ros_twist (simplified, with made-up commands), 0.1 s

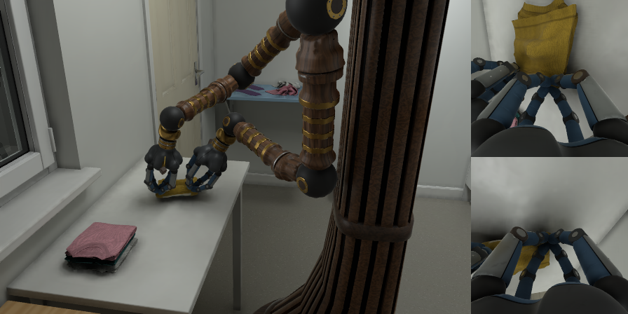R 603 -83 848, 27 -4 -96, 85 -47 25, 6, tips 0 -14 175, 10 -1 173, 0 11 173, -12 2 174. L 486 -124 850, 54 9 -84, -36 -87 -33, 6, tips 0 15 175, 9 2 173, 0 -11 174, -12 -3 175. Base. Camera 85 1178 1521, 17 -91 -38, -98 -18 -1

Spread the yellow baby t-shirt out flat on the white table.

right_twist: {linear: {x: 0.005, y: 0.004, z: 0.038}, angular: {x: 0.00, y: 0.00, z: 0.00}}
right_gripper: {position: 0.000}
right_thumb: {thumb_x: 0.000, thumb_y: 0.000, thumb_z: 0.000}
right_index: {index_x: 0.000, index_y: 0.000, index_z: 0.000}
right_middle: {middle_x: 0.000, middle_y: 0.000, middle_z: 0.000}
right_ring: {ring_x: 0.000, ring_y: 0.000, ring_z: 0.000}
left_twist: {linear: {x: 0.006, y: 0.000, z: 0.047}, angular: {x: 0.00, y: 0.00, z: 0.00}}
left_gripper: {position: 0.000}
left_thumb: {thumb_x: 0.000, thumb_y: 0.000, thumb_z: 0.000}
left_index: {index_x: 0.000, index_y: 0.000, index_z: 0.000}
left_middle: {middle_x: 0.000, middle_y: 0.000, middle_z: 0.000}
left_ring: {ring_x: 0.000, ring_y: 0.000, ring_z: 0.000}
cmd_vel: {linear: {x: 0.000, y: 0.000}, angular: {z: 0.00}}
